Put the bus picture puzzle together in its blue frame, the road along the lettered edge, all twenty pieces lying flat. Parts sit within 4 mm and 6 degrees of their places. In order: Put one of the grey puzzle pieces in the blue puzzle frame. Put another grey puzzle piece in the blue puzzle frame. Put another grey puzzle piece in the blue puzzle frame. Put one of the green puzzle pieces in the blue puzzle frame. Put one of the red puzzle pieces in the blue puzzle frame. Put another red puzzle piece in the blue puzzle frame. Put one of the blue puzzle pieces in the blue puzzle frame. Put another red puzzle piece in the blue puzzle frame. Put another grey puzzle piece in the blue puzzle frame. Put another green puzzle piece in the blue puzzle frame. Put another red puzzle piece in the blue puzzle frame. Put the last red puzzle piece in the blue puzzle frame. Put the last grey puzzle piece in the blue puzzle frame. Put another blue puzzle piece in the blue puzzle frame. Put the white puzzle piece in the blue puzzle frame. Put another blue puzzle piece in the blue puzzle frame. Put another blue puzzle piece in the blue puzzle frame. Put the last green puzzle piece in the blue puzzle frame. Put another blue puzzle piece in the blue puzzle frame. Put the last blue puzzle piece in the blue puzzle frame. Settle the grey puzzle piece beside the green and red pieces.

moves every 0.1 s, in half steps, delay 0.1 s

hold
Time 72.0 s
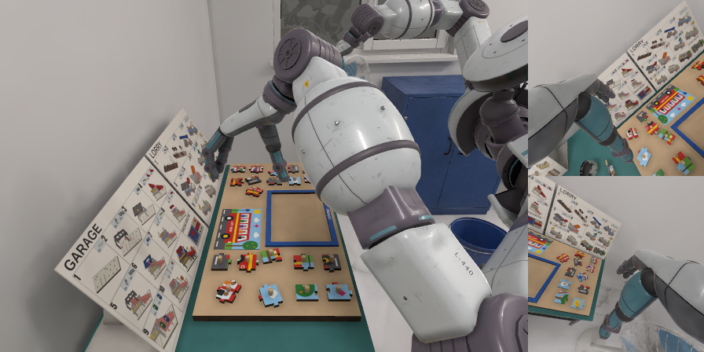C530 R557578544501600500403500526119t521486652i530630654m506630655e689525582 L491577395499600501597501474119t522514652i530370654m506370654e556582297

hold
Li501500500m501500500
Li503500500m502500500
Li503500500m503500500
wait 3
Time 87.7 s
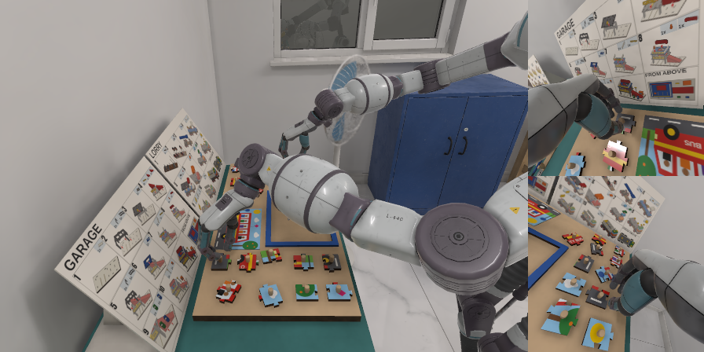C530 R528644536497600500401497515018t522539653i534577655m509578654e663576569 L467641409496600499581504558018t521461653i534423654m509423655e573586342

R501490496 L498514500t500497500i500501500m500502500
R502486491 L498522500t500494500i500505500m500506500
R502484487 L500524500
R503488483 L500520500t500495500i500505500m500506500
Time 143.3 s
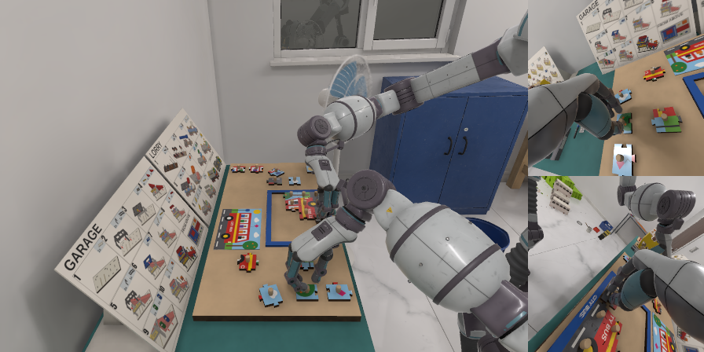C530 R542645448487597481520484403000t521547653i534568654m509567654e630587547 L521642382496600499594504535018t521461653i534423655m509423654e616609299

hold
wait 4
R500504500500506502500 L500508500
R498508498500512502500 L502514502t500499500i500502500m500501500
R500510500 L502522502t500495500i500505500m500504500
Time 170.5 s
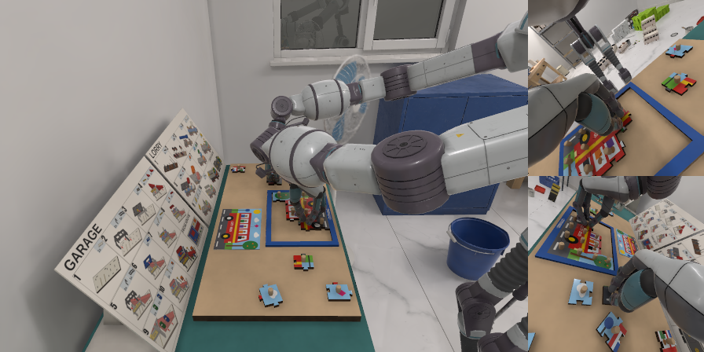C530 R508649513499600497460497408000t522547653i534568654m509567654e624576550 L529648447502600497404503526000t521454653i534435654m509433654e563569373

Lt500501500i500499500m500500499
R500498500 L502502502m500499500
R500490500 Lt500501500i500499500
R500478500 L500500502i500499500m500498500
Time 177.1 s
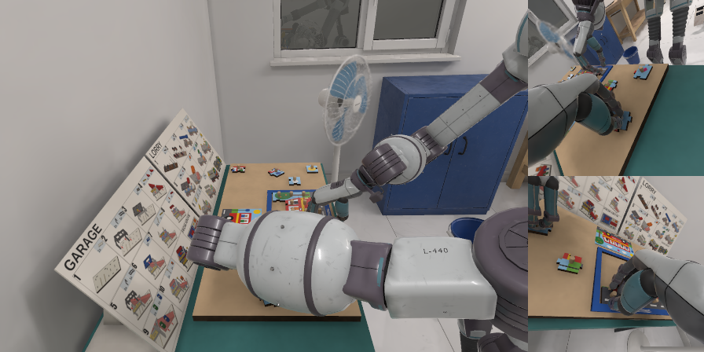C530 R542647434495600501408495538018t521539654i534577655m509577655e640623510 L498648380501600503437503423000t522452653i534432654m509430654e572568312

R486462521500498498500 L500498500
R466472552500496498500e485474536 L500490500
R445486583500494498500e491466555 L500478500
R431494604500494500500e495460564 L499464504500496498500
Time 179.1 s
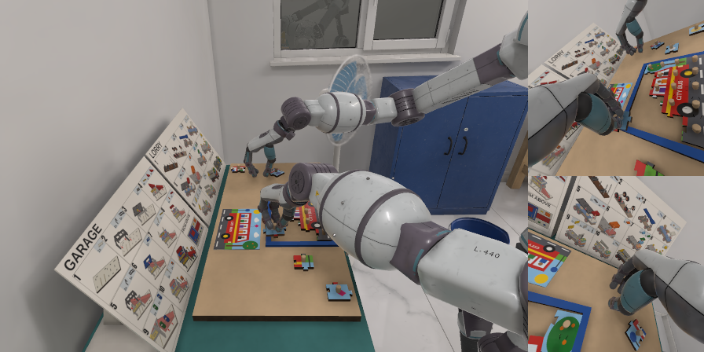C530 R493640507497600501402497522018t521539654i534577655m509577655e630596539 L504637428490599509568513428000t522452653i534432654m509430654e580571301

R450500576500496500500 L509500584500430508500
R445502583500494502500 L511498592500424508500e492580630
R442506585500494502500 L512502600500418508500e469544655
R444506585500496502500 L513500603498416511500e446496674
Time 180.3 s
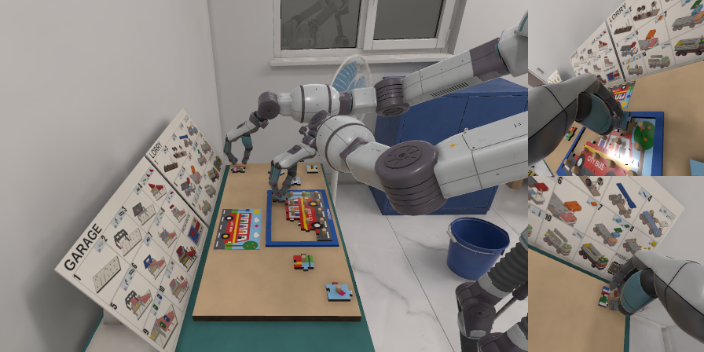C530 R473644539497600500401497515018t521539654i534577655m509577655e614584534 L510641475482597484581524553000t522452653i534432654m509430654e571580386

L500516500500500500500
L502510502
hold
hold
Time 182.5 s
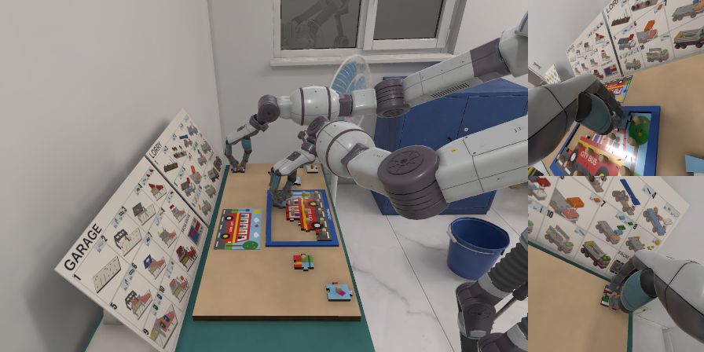C530 R472648538497600500401497514008t522544654i534573655m509572655e613585533 L510646475485598488581519555000t521451653i534432654m509430655e573584387

R498508500t500505500i500494500m500494500 L493510495513502485500e495502475
R498504500t500502499i499499499m500499499 L498506498505500495500
Rt500506498i499498499m500498498
Rt500507497i499498498
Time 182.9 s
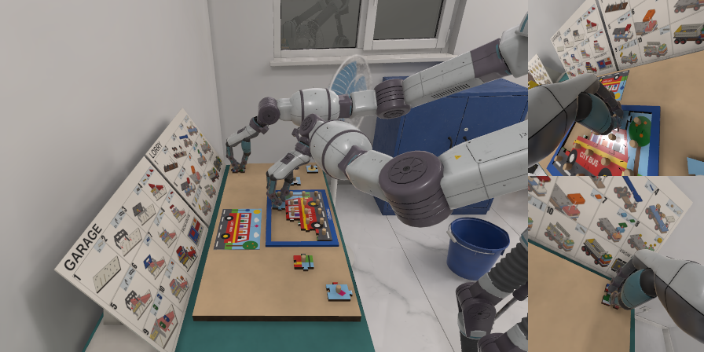C530 R472649538497600501401497514001t521547654i534568655m509567655e613586533 L509647474495600497583506555000t521451653i534433654m509429655e572584382

Ri499496499m500496499
hold
hold
hold
L500502502
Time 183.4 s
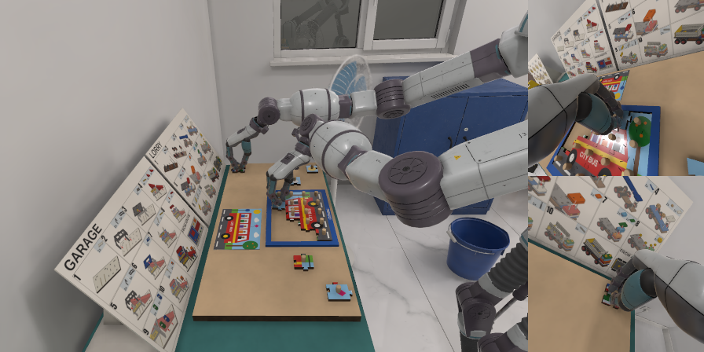C530 R472649538497600501401497514000t521547653i534569655m509567655e613586533 L509647474495600497583506555000t521451653i533433654m509429655e572584382

L500496502
L501492504496500503500
L501488504492500510500
L503490505487500515500
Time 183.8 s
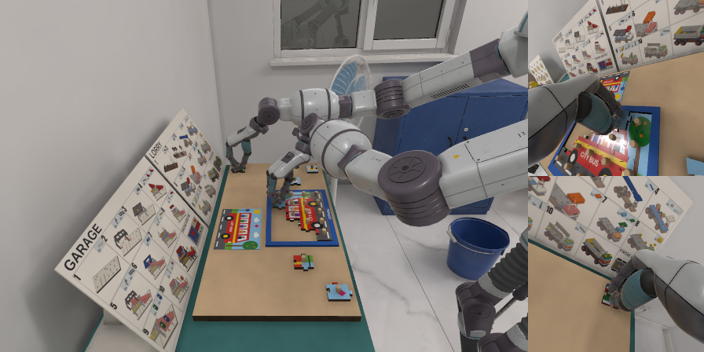C530 R472649538497600501401497514000t521547653i534568655m509567655e613586533 L509646475494600496583508555000t521451653i534433654m509430655e572584383

L505494505483500518500
L505498505485500515500
L503500504486500513500
hold
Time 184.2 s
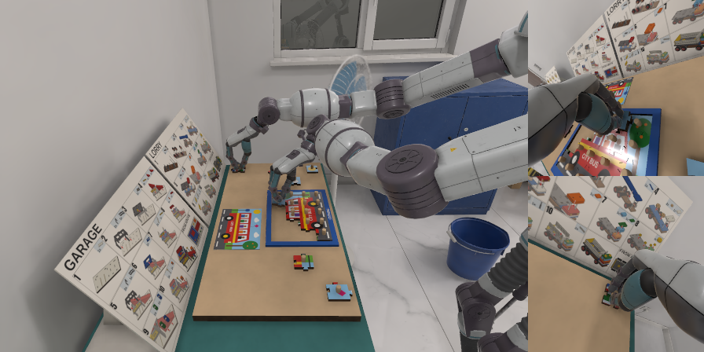C530 R472649538497600500401497514000t521547653i534569655m509567655e613586533 L510644475482597485581523554000t521451653i534433654m509430655e573583387

hold
L500502498
hold
hold
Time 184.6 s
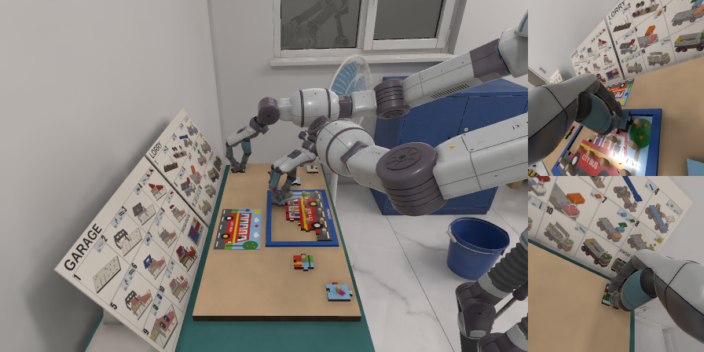C530 R472649538497600500401497514000t521547653i534569655m509567655e613586533 L510644475480597483581526553000t521451653i534433654m509430655e573582389

hold
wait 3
L500504500498500500500
L502506500496502501500
L502508500
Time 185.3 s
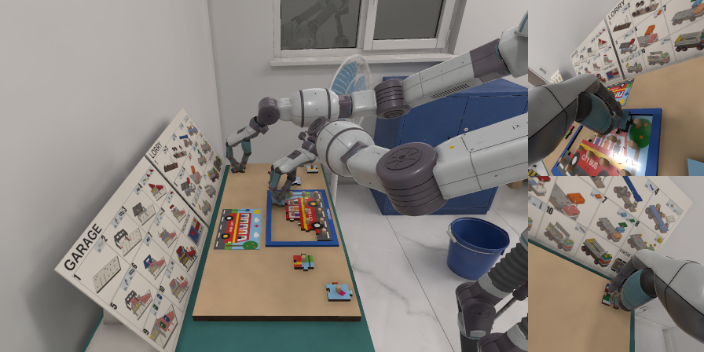C530 R472649538497600500401497514000t521547653i534569655m509567655e613586533 L510645475480596482581527553000t521451653i534433654m509430655e573582389

L500506500
L503504504
L507502507
L507504507
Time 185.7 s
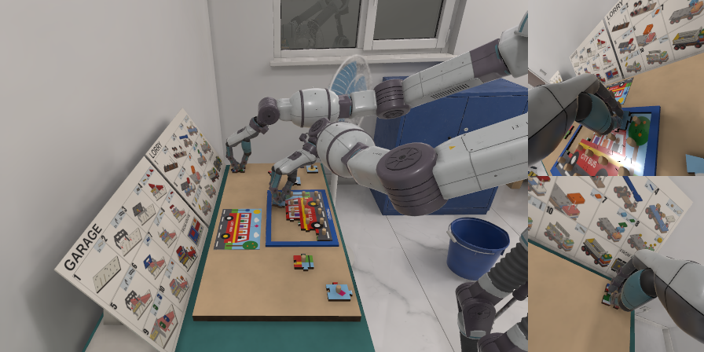C530 R472649538497600500401497514000t521547653i534569655m509567655e613586533 L510646476480596481581527552000t521451653i534433654m509430655e574583390

L503504504502500498500
L498506500507500493500e496496491
L493506495512500487500
L491508494517500482500
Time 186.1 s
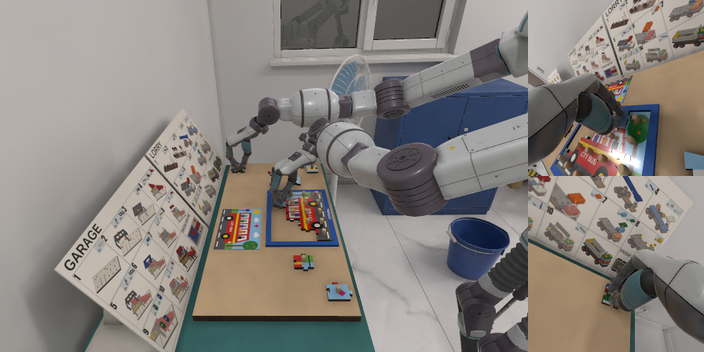C530 R472649538497600500401497514000t521547653i534569655m509567655e613586533 L511647476483597484582523553000t522450652i534432654m509429655e574583389

L490510492518500480500
L493504495513502485500
hold
L500500502502500500500
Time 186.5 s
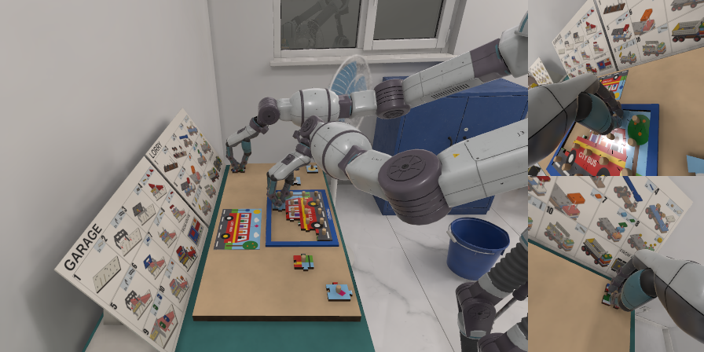C530 R472649538497600501401497514000t521547653i534569655m509567655e613586533 L509648475494600494584508554000t522450652i534432654m509429655e573584384

L500500502
hold
hold
L500502502t500497499i500502499m500503498
L503502504502500500500t500503500i500497500m500499499
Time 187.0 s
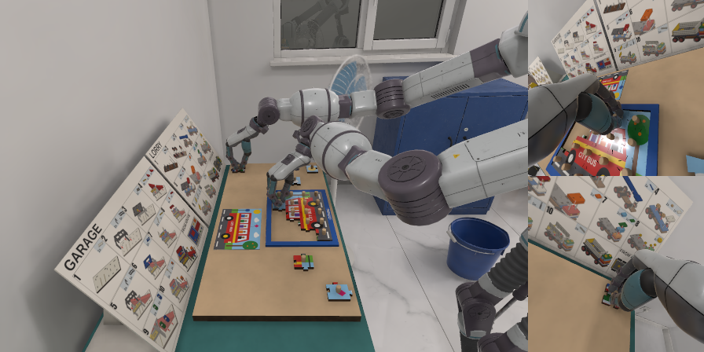C530 R472649538497600500401497514000t521547653i534569655m509567655e613586533 L510648475494600495584508554000t522450652i534433654m509430655e573584384

Lt500509501i500492500m500495500
Lt500510501i500492500m500494500
Lt500510501i500493500m500495500
Lt500508500m500497500
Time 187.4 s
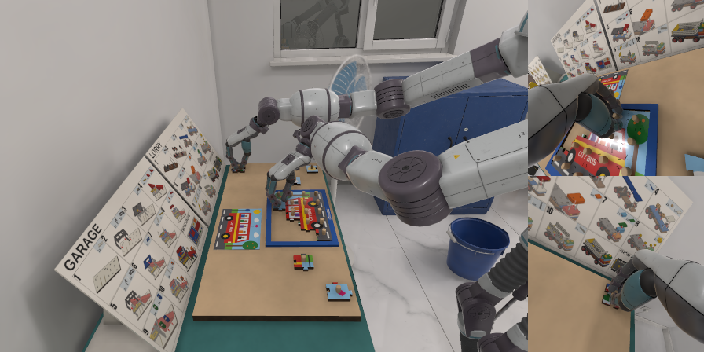C530 R472649538497600500401497514000t521547653i534569655m509567655e613586533 L510648475494600496584507554013t522457653i534425654m509424654e573584383

L500500500i500499500
R500498500 L500496500t500505500
R500490500 L500486500t500503501m500501500
R500478500 L502474498t500499501
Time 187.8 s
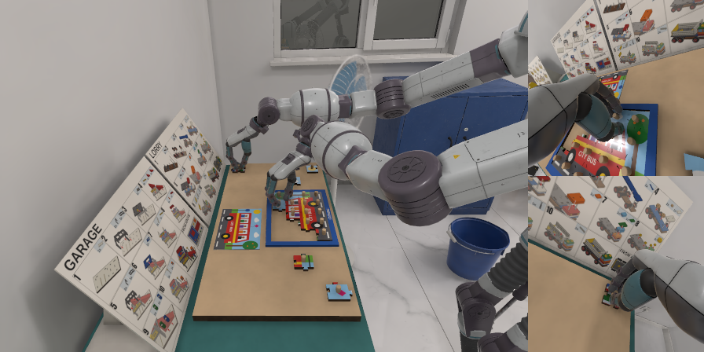C530 R472649538497600500401497514000t521547653i534569655m509567655e613586533 L510648475495600496584507554021t521463653i534423654m509422654e573584383

R502464498500498502500 L504464489t500497500
R508456488502494502500 L509460474500502500500t500497500
R523460463502482502500 L518470439500508500500e483494418
R535470434502466502500 L529484404502514498500e487500376
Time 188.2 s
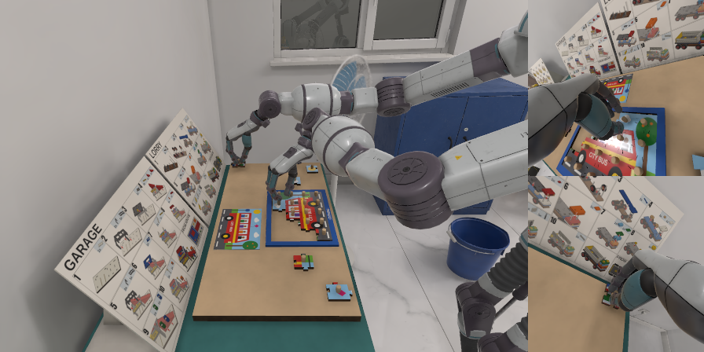C530 R473641536496600502401496511000t521547653i534569655m509567655e615585535 L511640472494600496584507553019t522462653i534423654m509423654e571583379

R551486408503452504500 L538498376502518498500e497508347
R559494390501444506500 L542500367502520498500e508504339
R566502384501442506500 L545502362499520496500e518498337
R566502384501440506500 L543500363499520496500e526490338
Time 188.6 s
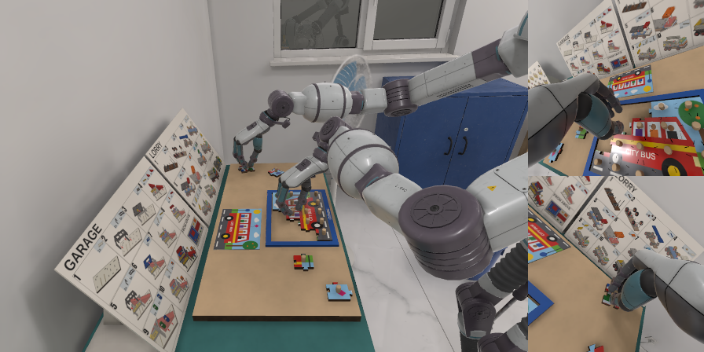C530 R484638516491600502403492476000t521547653i534569655m509567655e624588541 L519639446493600498591507541018t522461653i534423654m509423654e570583349

R564502385499440504500 L543502363501518496500e537482339
R564502383497440505500 L543502363502518498500e547474341
R564500385497440507500 L543500363502520498500e556466344
R564502385497440505500 L545502362499520496500e567460348
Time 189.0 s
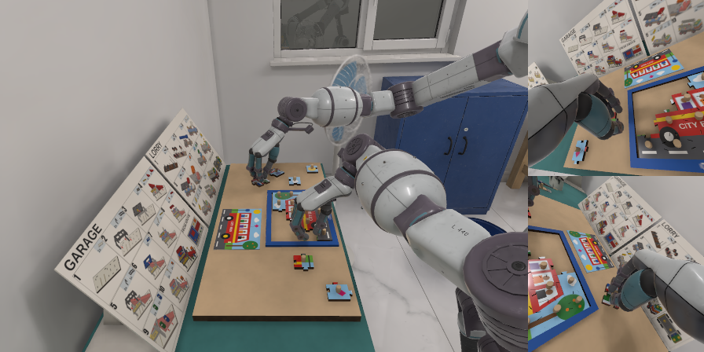C530 R497638492486599499423488437000t521547653i534569655m509567655e630590544 L528639417493600499596507528018t522461653i534423654m509423654e577580316

R564504385497440505500 L545506362499520496500e576454352
R562500385495440505500 L541504369502518498500e582448363
R565506387495440503500 L535512393501516496500e574456391
R559502390495442503500 L525514421502512498500e558466425
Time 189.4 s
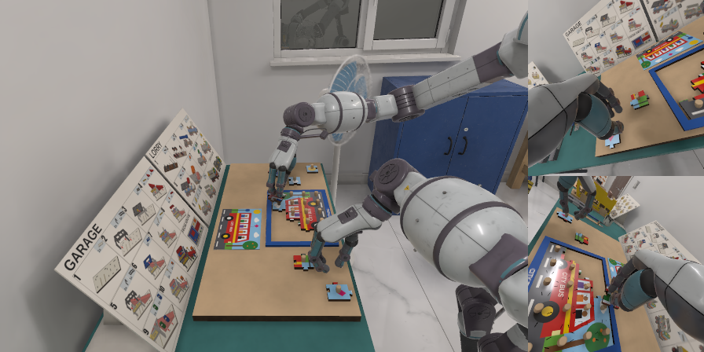C530 R511638467483598491457484411000t521547653i534569655m509567655e631593542 L537640389495600500599505514018t521461653i534423654m509423654e592571285

R547508411495452503500 L512512457
R534518436494466501500 L503510485
R518526466496480499500 L500504498
R507530486
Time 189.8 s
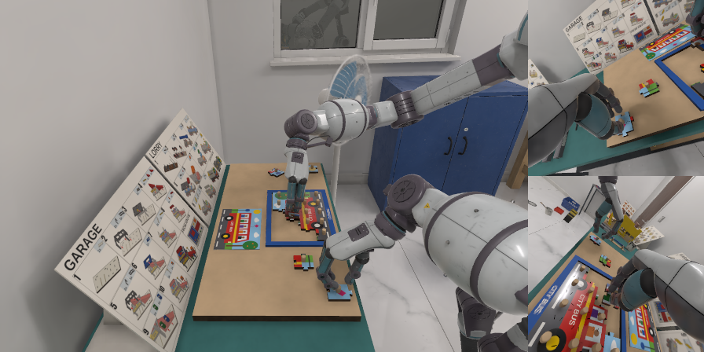C530 R520640450484597483486481403000t521547653i534569655m509567655e627597536 L540642382495600501599505510018t521461653i534423654m509423654e601566274

R501528496 L500500500
R500520500
R500510500
hold
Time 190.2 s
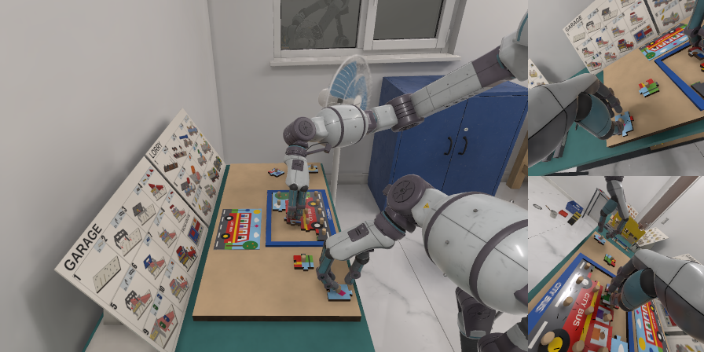C530 R520645449485597482488480403000t521547653i534569655m509567655e627599534 L540642381495600501599504510018t521461653i534423654m509423654e601566274

hold
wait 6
R500504500 L500506500500502500500
R500506498 L500514500t500498500i500501500m500501500
R500508498 L500520500500502498500t500495500i500504500m500505500
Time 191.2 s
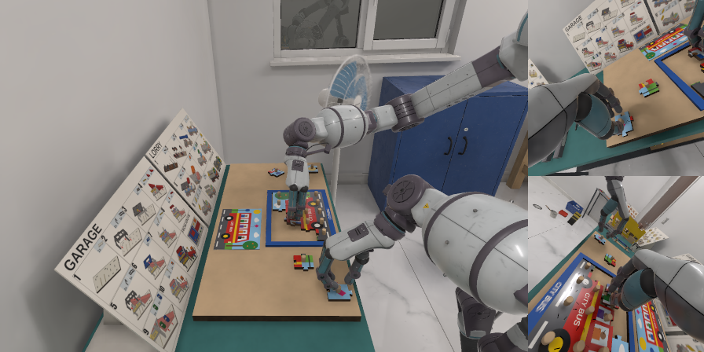C530 R520646449485597482488480403000t521547653i534569655m509567655e627599534 L540643382495600501599505510018t521461653i534423654m509423654e601566274

R500506500e498496502 L500522500t500495500
R503504504 L500520500t500495500i500504500m500505500
R506502507 L500514500t500495500i500504500m500505500
L500508500t500495500i500504500m500505500
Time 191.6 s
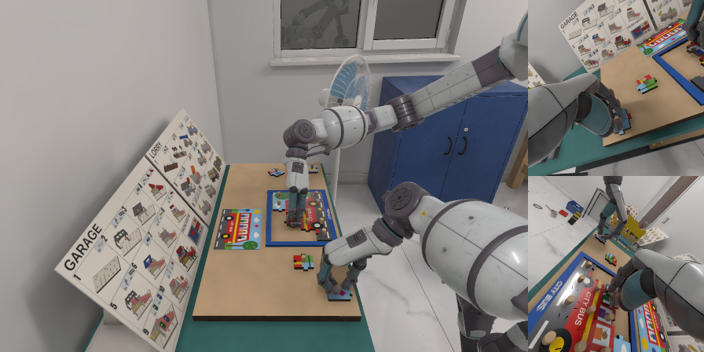C530 R521647449485597482488480403000t521547653i534569655m509567655e627599534 L540647381496600500600504509008t522456653i534427654m509428654e601568275

R503502504502500498500 Lt500495500i500505500m500505500
R498506500507500493500 Lt500499500i500501500m500501500
R493508495512500487500 Lt500496498i499501499m500501499
R492510491517500482500 Lt500494497i499502499m500502498
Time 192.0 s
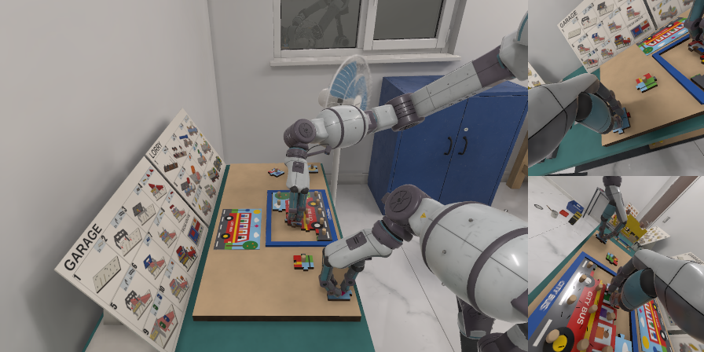C530 R521647449487598484488482402000t521548653i534569655m509567655e626598534 L540648381496600500600504509001t522453654i534430655m509432655e601568275

R492512489520500480500 L500500500
R495510495515500485500 Lt500494498i499503499m500503499
Rm500498499
Rt501505499i500497499 Lt500495499
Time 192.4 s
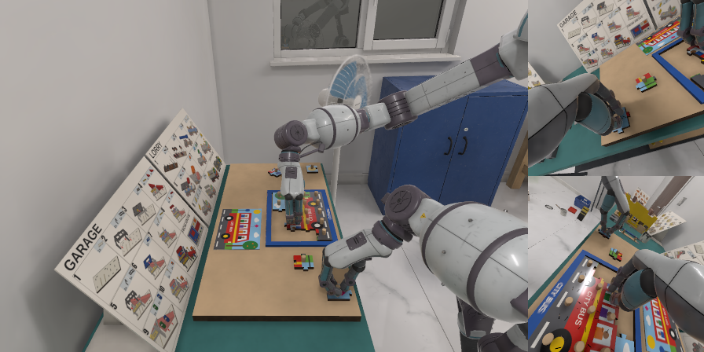C530 R520650448500600495486495401000t521548653i534569655m509567655e618595529 L540648381496600500600504509000t522452653i534430655m509433654e601568275

Lm500502499
hold
L500500500
hold
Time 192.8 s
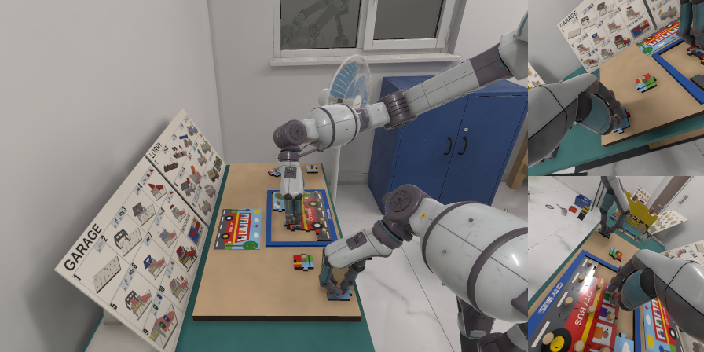C530 R520649449500600496486496401000t522548653i534569655m509567655e618595529 L540648382496600500600504509000t522452653i534430654m509433654e601568275

hold
R502500500t500504499i499498499
R502502500500500498500t500501499i499500499m500501499
Rt500496500i500505500m500506500
